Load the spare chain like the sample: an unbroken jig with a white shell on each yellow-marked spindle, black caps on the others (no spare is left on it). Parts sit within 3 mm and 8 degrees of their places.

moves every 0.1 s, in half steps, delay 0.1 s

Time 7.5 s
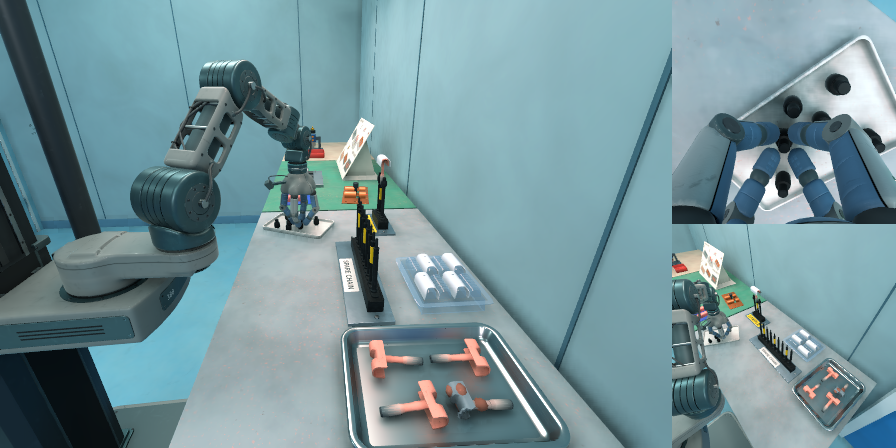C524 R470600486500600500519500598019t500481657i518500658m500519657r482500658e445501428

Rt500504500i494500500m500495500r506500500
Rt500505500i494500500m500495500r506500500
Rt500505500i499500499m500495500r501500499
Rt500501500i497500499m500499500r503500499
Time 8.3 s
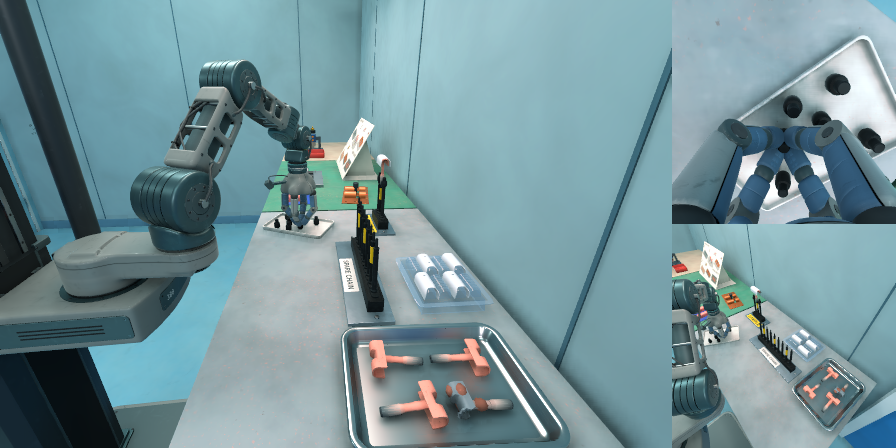C524 R470600486500600500519500598006t500487657i513500658m500513658r487500658e445501428

hold
hold
R500482500
R500460498
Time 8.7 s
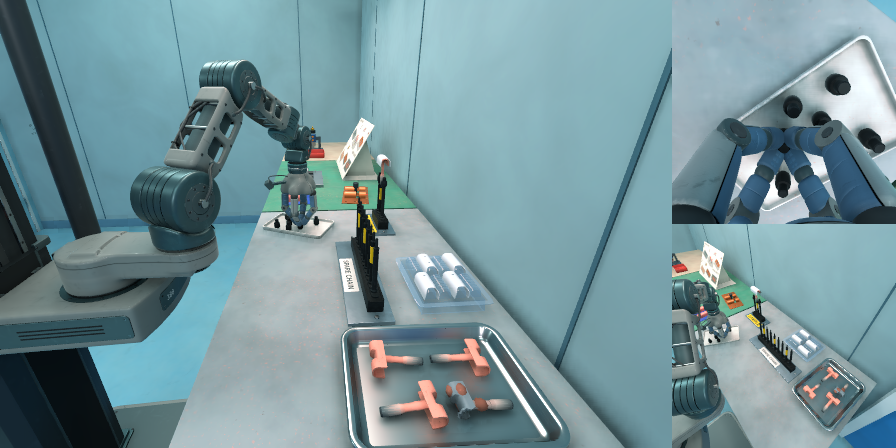C524 R470600486500600500519500598006t500488656i512500658m500512657r488500658e445501428

R503432496502502498500
R510414489500506500500
R527406472500514500500
R543408456500522500500
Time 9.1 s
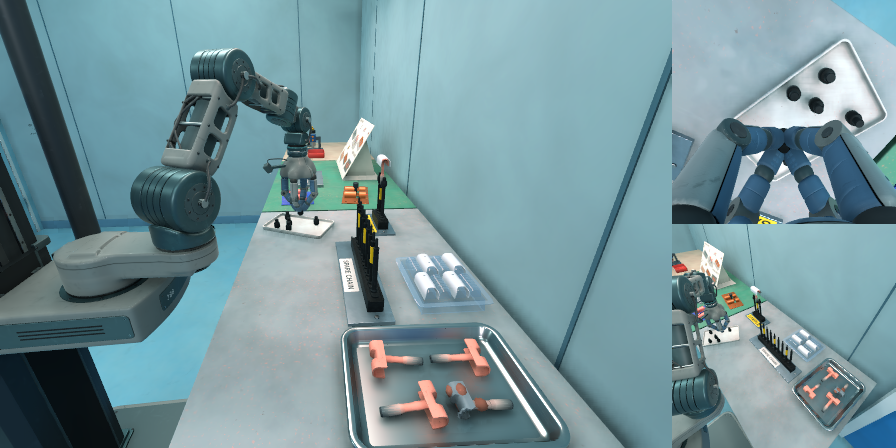C524 R471585484500600500522500598006t500488656i512500658m500512657r488500658e443496423

R558414440500530500500
R567424436498532502500
R572434431498530502500
R576442429500530500500
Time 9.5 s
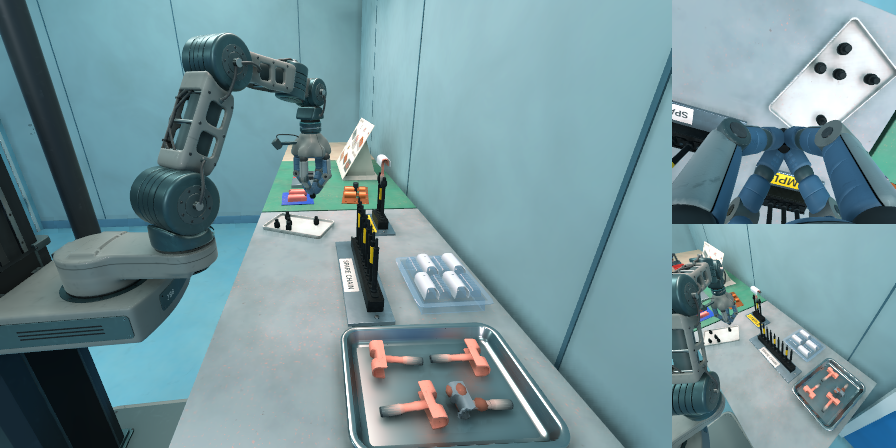C524 R484568472500600500542500591006t500488656i512500658m500512657r488500658e445491413

R579448426500530500500
R581454426498530500500
R584464428498526500500
R583476434500520500500
